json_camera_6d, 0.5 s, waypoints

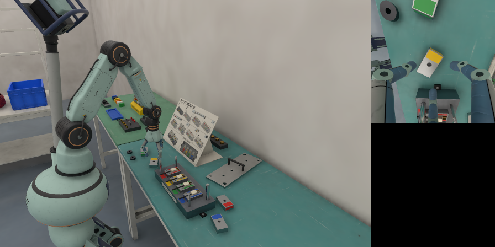R -167 168 1392, 2 92 38, 100 -3 1, 77, tips 0 -47 147, 40 23 147, -40 23 147. Base. Camera 765, -2 -92 -39
{"arm": {"position": [-0.167, 0.168, 1.392], "rotation": [-0.016, -0.382, 0.924, 1.000, -0.026, 0.007], "gripper": 0.077, "thumb": [0.000, -0.047, 0.147], "index": [0.040, 0.023, 0.147], "middle": [-0.040, 0.023, 0.147]}, "base": [0.000, 0.000, 0.000]}

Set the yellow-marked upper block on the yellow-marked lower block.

{"arm": {"position": [-0.168, 0.213, 1.412], "rotation": [-0.016, -0.391, 0.920, 1.000, -0.027, 0.006], "gripper": 0.077, "thumb": [0.000, -0.047, 0.147], "index": [0.040, 0.024, 0.147], "middle": [-0.040, 0.024, 0.147]}, "base": [0.000, 0.000, 0.000]}
